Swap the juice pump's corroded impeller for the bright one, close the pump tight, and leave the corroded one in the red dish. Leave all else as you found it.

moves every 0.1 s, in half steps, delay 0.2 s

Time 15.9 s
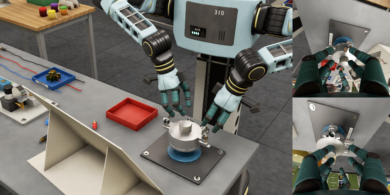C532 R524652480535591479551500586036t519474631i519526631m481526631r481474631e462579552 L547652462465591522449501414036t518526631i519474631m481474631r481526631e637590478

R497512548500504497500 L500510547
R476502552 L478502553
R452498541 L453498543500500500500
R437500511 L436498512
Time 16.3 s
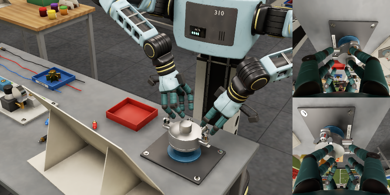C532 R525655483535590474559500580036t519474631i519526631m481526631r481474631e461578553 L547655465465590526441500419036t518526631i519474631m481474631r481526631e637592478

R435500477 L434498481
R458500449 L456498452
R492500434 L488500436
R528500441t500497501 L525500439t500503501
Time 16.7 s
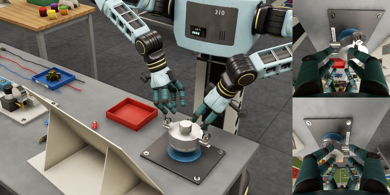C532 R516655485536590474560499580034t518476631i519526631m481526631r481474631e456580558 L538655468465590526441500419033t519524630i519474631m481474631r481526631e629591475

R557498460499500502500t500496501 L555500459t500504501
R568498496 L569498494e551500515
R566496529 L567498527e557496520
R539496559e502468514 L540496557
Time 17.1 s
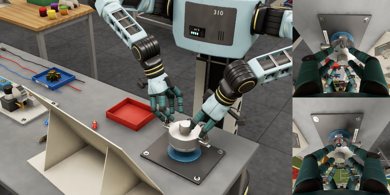C532 R519655476536590475560499580037t519473631i519526631m481526631r481474631e461581551 L541655459465590526441500419037t518527631i519474631m481474631r481526631e632592476

R508498573 L509496572
R470498565t500503500 L471498563t501496499
R443500543t500504499 L444498545
R431500506 L431498509t500495499
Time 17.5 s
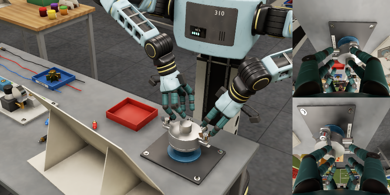C532 R525655484535590474560500580039t518470632i519526631m481526631r481474631e460576555 L548655466464590525441499419040t519530632i519474631m481474631r481526631e638591478

R436502472t501502499 L436498475
R463500445 L462500447
R497500433 L494500434t499502501
R533498442t500497501 L531500441t499504501
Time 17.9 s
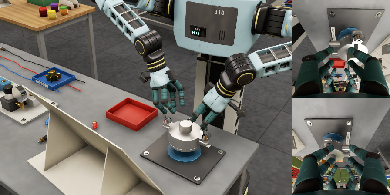C532 R517655486536590474560500580033t518476630i519526631m481526631r481474631e456578559 L539655469465590526441500419032t519523630i519474631m481474631r481526631e630590475

R559498464t500496501 L557500463t500505501
R569496501 L568500498t500504501
R564496535t499498501 L563498532t501502501
R536498562 L538496560
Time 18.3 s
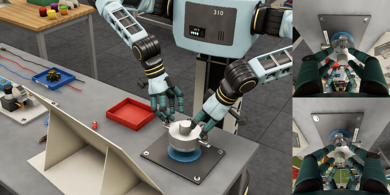C532 R518655476536590475560499580035t519475631i519526631m481526631r481474631e460581553 L540655459465590526441500419035t518525631i519474631m481474631r481526631e630592475

R504498572 L505496571
R466498559t499503500 L466498562t500497499e478488493
R440498538t500504499 L440498540t500496499
R432500502t500504499 L430498503t500496499
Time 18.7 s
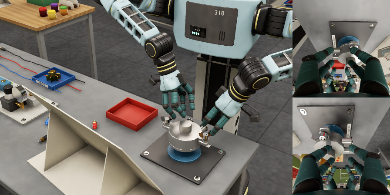C532 R525655484535590474560500580039t518471632i519526631m481526631r481474631e460576556 L548655467464590525441499419039t519530632i519474631m481474631r481526631e638592478

R438502469 L438498469
R467502443t501500500 L467500443t499500500
R500500433 L500500433t499502500
R536498445t501496501 L536500445t499503500
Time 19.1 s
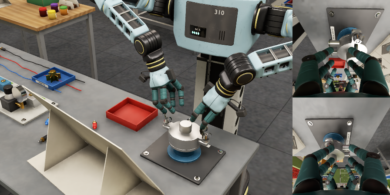C532 R515654485536590474560500580032t518477630i519526631m481526631r481474631e456580558 L538654468465590526441500419032t519523631i519474631m481474631r481526631e628591475

R563498469t500495501 L561500468t500504500
R571498505t500495501e533480475 L568500506t500504501
R563496539 L561498538
R532496564 L531496563t501500500
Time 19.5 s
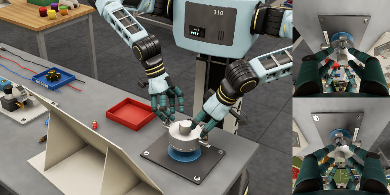C532 R518655476536590475560499580035t519475631i519526631m481526631r481474631e461581552 L541655459465590526441500419035t518525631i519474631m481474631r481526631e630592475

R496498572 L498496570t501498500
R460498557t500503499 L462496559t501496499
R435500534t500504499 L438498534t500495499e446486482
R432500497t500504499 L431498499
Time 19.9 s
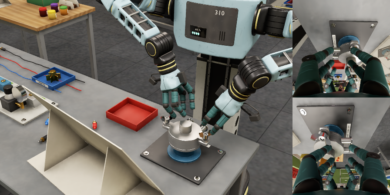C532 R525654484535590474560500580039t519470632i519526631m481526631r481474631e460575556 L547654467464590525441499419040t519530632i519474631m481474631r481526631e638592478

R442500464 L442500464t499498500
R473500443 L473500443
R505498436 L504498438t500503501
R521482458t500497501 L521484458
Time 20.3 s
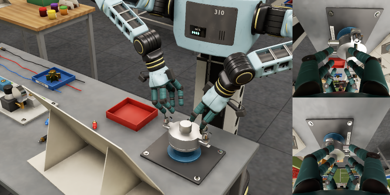C532 R515654484536590474560499580032t519477630i519526631m481526631r481474631e457579558 L537654467465590526441500419032t519522630i519474631m481474631r481526631e628591475

R524468485499504502500t500496501 L524468485500504500500t500505501
R515466504502522507500t499496501 L516468499494524495500t500504501
R506478509510548513500 L508478503487548488500
R497490508521580518500t500499500 L500490497476580482500t501500500
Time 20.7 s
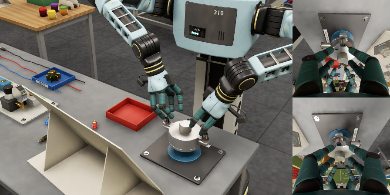C532 R517652477535590474560499580035t519475631i519526631m481526631r481474631e459579555 L539653460465590526441500420035t518525631i519474631m481474631r481526631e629591475

R489498502532606521500t500501500e597422470 L498496493468604479500t500499500
R486500499538622519500 L497498490462622481500e419478495
R486498499542628514500 L502500491458628486500
R487498500542626507500 L503500492456624492500
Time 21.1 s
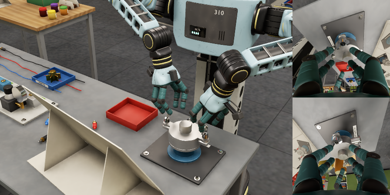C532 R517650478518595474584498554036t518473631i519526631m481526631r481474631e468569552 L540650460482595526416499446036t519527631i519474631m481474631r481526631e621589474

R489498502539614501500 L502500494458614499500
R492502501528584499500 L501500496469584502500
R494504501518552499500 L501502498480554503500
L500502500
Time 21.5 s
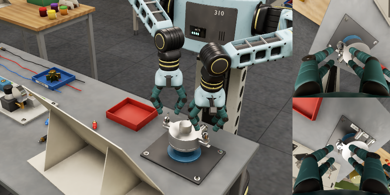C532 R514650478500600492599498486035t518474631i519526631m481526631r481474631e482564546 L541650458500600509401499513036t518526632i519474631m481474631r481526631e614586474

R498502503503510500500
L499500504
hold
R500498503
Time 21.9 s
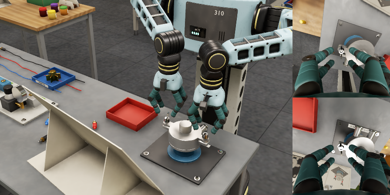C532 R513651478500600500593500464035t518474631i519526631m481526631r481474631e485566544 L541651457500600500407500536036t518526632i519474631m481474631r481526631e615586474

hold
hold
R500506503500492500500t500505500i500494500m500495500r500505500 L499506502t500494500i500505500m500505500r500495500
R500512503500486500500 L499512502
R500524503500484500500t500505500m500495500 L499524502t500494499m500505500r500495500
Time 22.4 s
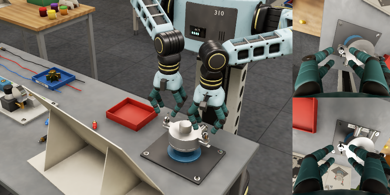C532 R513651478500600500593500463035t518474631i519526631m481526631r481474631e485566544 L541651457500600500407500536036t518526632i519474631m481474631r481526631e615586474

R499530502500488500500t500505500i500494500m500495500r500505500 L499532502t500494499i500505500m500505500r500495500
R499532502t500505500i500494500m500495500r500504500 L500532503t500494500i500505500m500505500r500495500
R500526503500496500500t500505500i500494500m500495500r500504500 L500526503500498500500m500505500r500495500
R500516503500496500500t500505500i500494500m500495500r500504500 L500514503500496500500t500496500i500505500m500505500r500495500
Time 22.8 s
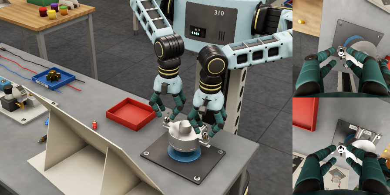C532 R513655478500600500596500470022t518481631i519519631m481520631r481480631e485568543 L541655457500600500407500536022t518518631i519480631m481480631r481520631e615587474

R499508504500494500500t500505500i500494500m500495500r500504500 L500506503500494500500t500495500i500505500m500505500r500495500
R499502504500492500500t500505500i500494500m500495500r500504500 L500500503500492500500t500495500m500505500r500495500
R498500503498490499500t500505500i500494500m500495500r500504500 L500500503500490500500t500495500i500505500m500505500r500495500
R499498502498490499500t500505500i500494500m500495500r500504500 L500498503500490500500t500495500i500505500m500505500r500495500
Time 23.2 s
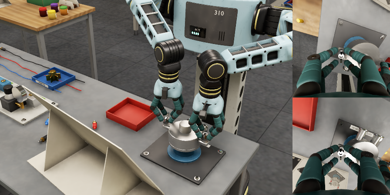C532 R513657478500600500596500474007t518488631i519511631m481513631r481485631e484570542 L541658457500600500406500533009t518512631i519486631m481486631r481514631e615589473

R499498502500490500500t500505500i500494500m500495500r500504500 L499498502500490500500t500495500m500505500r500495500
R500498503500492500500i500499499m500495500r500504500 L500498503498492499500t500500499i500505500m500505500r500495500
R500500503500484500500t500500499m500495500r500505500 L500498503498484499500t500501499i500505500m500500499r500495500
R500500503500450500500t500507497i500487495m500492497r500508497 L500500503500448500500t500493497i500507497m500508496r500493497e492490501
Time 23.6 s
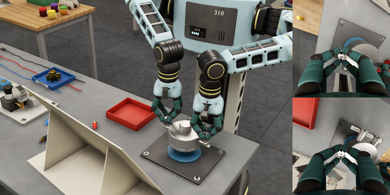C532 R513657478500600500598500478001t518492632i519509633m481509631r481489631e484570542 L541658457500600501404499529002t518508632i519490631m481490631r481509631e615589473

R500500503500408500500t500518490i500470483m500477486r500524486 L499500502500404500500t500480491i500522487m500525486r500477486
R500498503500376500500t500527483i500459469m500465472r500537472 L499498502500370500500t500471483i500534474m500538472r500465473
R500498503500362500500t500529480i500457464m500463468r500540468 L500498503500356500500t500470480i500538468m500541466r500462468
R500498503498358499500 L500496503498352499500t500472481
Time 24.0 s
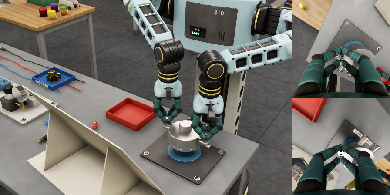C532 R513658478500600500600500509000t518493631i519507632m481505630r481491631e483571542 L541658457500600500400500497000t518507631i519493631m481492631r481506630e614587473

R500498503498358499500m500464469r500538469 L500496503498350499500m500540467r500463469e492484504
R500498503498356499500 L499496504500350500500i500538468
R502496501497364500500 L499496504500358500500
R502494501497400500500 L499492504500396500500
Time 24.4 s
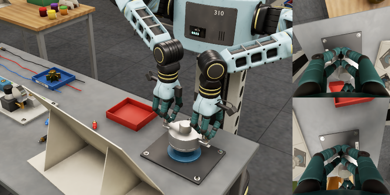C532 R513658478500600501555499583000t518494630i519507632m481505630r481491630e477577541 L541658457500600500443500418000t518506630i519493630m481492631r481505630e614585474

R502490501 L499490502
R502488501 L499488502
R502486501 L499488502
R502490501500500500500 L500490503
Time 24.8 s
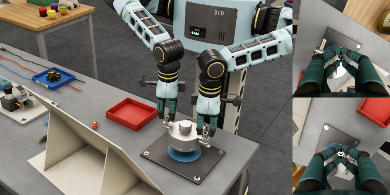C532 R513657478500600500516500599000t518494630i519507632m481505630r481492630e476579541 L541657457500600500484500401000t518506630i519493630m481492631r481506630e614583474

hold
R502496501
hold
hold
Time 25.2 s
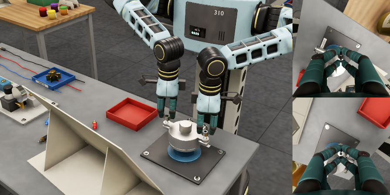C532 R513655478500600500514500599000t518494630i519507632m481505630r481492630e476578542 L541655457500600500485500401000t518506630i519493630m481492631r481506630e614583475

hold
R501492506 L501492506
R504486511500504500500e502488504 L506486509500504500500
R515482531500516500500e499476512 L521482525500514500500
R529486554500530500500e498464519 L538484546500530500500
R548494586500548500500 L564494572500548500500
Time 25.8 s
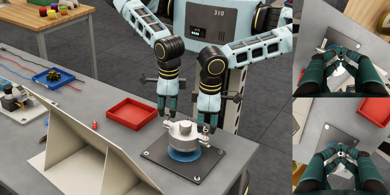C532 R514654479500600500517500599000t518494630i519507632m481505630r481492630e476576542 L542654458500600500483500401000t518506630i519493630m481492631r481506630e615582475

R562508608500560500500 L581506592500560500500
R564530615501562498500 L589530598500562500500e585510516
R559552608501554498500 L582552594500554500500t500473482i500539467
R547584587501538498500 L566584576501538498500
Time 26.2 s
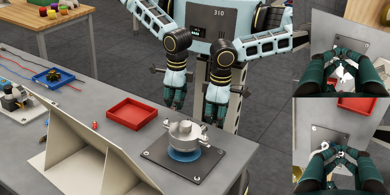C532 R523655494500600499545501590000t518494630i519507632m481505630r481492630e476568547 L553655470499600499456499410000t518506630i519493630m481492631r481506630e628582477

R534608568503522500500 L549608559501522498500
R526614549 L535614541
R518604536 L525604531
R512582524 L515580521e502546491
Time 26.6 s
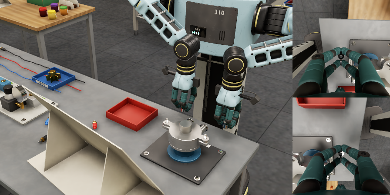C532 R529668505500600500559500581000t518494630i519507632m481505630r481492630e479568545 L562668480500600499441499419000t518506630i519493630m481492631r481506630e634586478

R506560515 L508560513
R501540508498500499500 L502540507
R499526504 L500526503
hold
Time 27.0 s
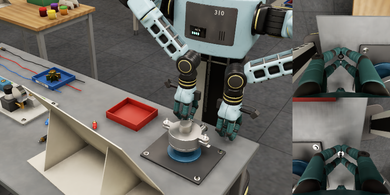C532 R531681508500600501559500581000t518494630i519507632m481505630r481492630e484574540 L565681483500600500441500420000t518506630i519493630m481492631r481506630e634593476

hold
L500500503
hold
hold
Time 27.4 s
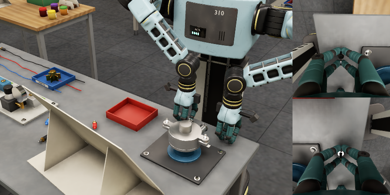C532 R531683509500600500559500580000t518494630i519507632m481505630r481492630e484575539 L565684483500600500441500419000t518506630i519493630m481492631r481506630e633595476

R499502502t500522487i500466475m500471478r500531478 L500500503t500479488i500532477m500532477r500470478
Rt500508497i500487494m500489495r500512495 L500502503t500493497i500512494m500512494r500489494
Rt500499500i500501500m500501500r500499500 Lt500501500i500499500m500499500r500501500
Rt500497500i500503500m500503500r500497500 L499500502t500503500i500497500m500497500r500503500
R500494503t500495500i500505500m500505500r500495500 L499492502t500505500i500495500m500495500r500504500
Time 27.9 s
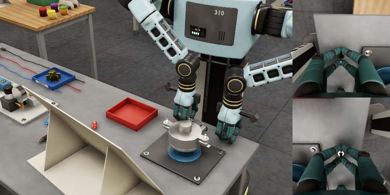C532 R531683509500600500559500580000t518492631i519508632m481506631r481491631e484575538 L565684483500600500441499419000t518507631i519492631m481492631r481507631e633595476

R500478503t500491500i500510499m500510500r500491500 L499476502t500502500i500499500m500498500r500502500
R500446503t500491500m500510500r500491500 L499442504t500508500i500492500m500492500r500508500
R498414503t500495500i500506499m500507500r500495500 L499408504t500516500i500485500m500485500r500517500
R493384502t500491500i500509499m500510500r500493500 L498378503i500485500
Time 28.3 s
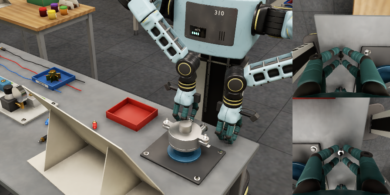C532 R531681509500600500559500581016t518484631i519516631m481514631r481483631e484574540 L565681483500600500441500419008t518512631i519488631m481487631r481511631e634594476

R486370499i500507500 L493362500e521448518
R462374491 L470368490t500504500r500505500
R432388484 L441386479
R399410478 L403416466
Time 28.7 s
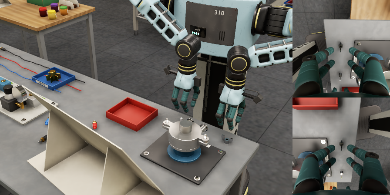C532 R530664508500600499559500580030t518476631i519523631m481522631r481477631e480567545 L564663483499600499441499419036t518526631i519474631m481474631r481526631e638589478

R381428472 L375442454
R389448475 L358468447
R413462480 L355490444
R448478489 L374514451
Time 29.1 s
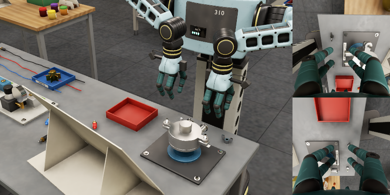C532 R513649504501600500559500581033t518475631i519524631m481524631r481476631e467564558 L546649475501600500441500419038t518527631i519473631m481473631r481526631e622581476

L400534461
L438548476
L467554488t500495500i500506500m500505500r500495500
L488546496t500489500i500512500m500511500r500489500
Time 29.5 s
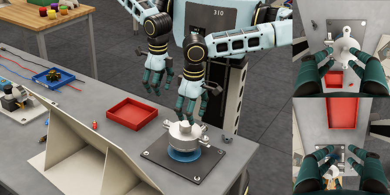C532 R506646502501600500559499581033t518475631i519524631m481524631r481476631e464564561 L530652469501600501441501419038t518527631i519473631m481473631r481526631e606583475

L498534499t500489500m500511500r500489500e491510498
L502520501t500497499i500505499m500505499r500495499
Lt500490496i500518493m500518493r500483493
Lt500482492i500529485m500528486r500473486
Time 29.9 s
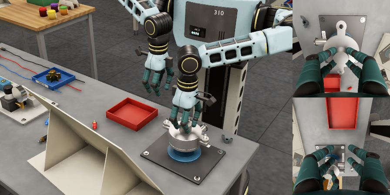C532 R506646502500600500559500581033t518475631i519524631m481524631r481476631e464564561 L527659467500600500441500419020t519518631i519482631m481482631r481517631e601586474

Lt500481491i500530484m500529485r500471485
Lt500481491i500530483m500529484r500471484
Lt499479489i500533479m500532480r500468480
Lt499477488i500537476m500535477r500465477
Lt499476487i500538474m500537475r500463475
L500500500500500500500
hold
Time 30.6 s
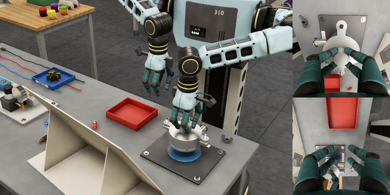C532 R506646502500600500559500580033t518475631i519524631m481524631r481476631e464564561 L527660467500600500441500420013t519514629i519485630m481486629r481514629e601587474

hold
hold
hold
R500498500
R501498498
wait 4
